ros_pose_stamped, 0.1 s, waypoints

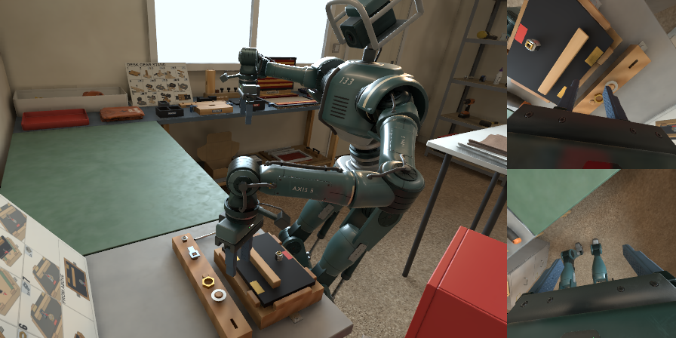R 388 -151 1054, 0 0 -100, 0 -100 0, 110. L 498 449 904, -1 0 -100, 68 74 -1, 44. Base. Camera 600 962 1376, -20 -88 -43, -98 19 7
right_pose: {position: {x: 0.3880, y: -0.1513, z: 1.0538}, orientation: {x: 1.000, y: 0.000, z: 0.000, w: 0.000}}
right_gripper: {position: 0.1100}
left_pose: {position: {x: 0.4978, y: 0.4494, z: 0.9038}, orientation: {x: -0.362, y: -0.932, z: 0.002, w: 0.002}}
left_gripper: {position: 0.0445}
base: {forward: 0.0000, left: 0.0000, turn_left: 0.000}

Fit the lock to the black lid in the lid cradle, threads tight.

right_pose: {position: {x: 0.3881, y: -0.1513, z: 1.0538}, orientation: {x: 1.000, y: 0.000, z: 0.000, w: 0.000}}
left_pose: {position: {x: 0.5352, y: 0.4742, z: 0.8975}, orientation: {x: -0.238, y: -0.971, z: -0.003, w: -0.001}}
base: {forward: -0.0002, left: 0.0001, turn_left: 0.000}
